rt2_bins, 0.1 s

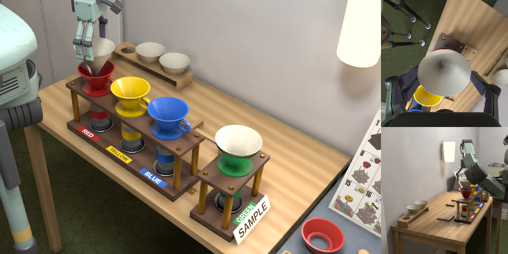R 481 -7 294, 1 0 -100, 90 43 1, 106. Base. Camera -206 -883 906, 62 48 -62, 65 -76 6

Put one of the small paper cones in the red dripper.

0 128 129 123 128 128 128 34 128 128 128
